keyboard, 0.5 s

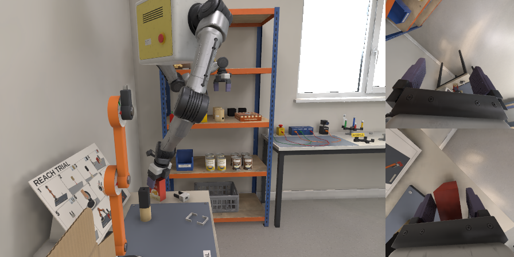R -177 466 1024, -29 93 21, 60 0 80, 65. L 195 81 1610, 0 100 0, 65 0 -76, 94. Base. Camera 536, 0 21 98, 100 2 0

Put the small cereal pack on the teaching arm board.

R> f5 x33
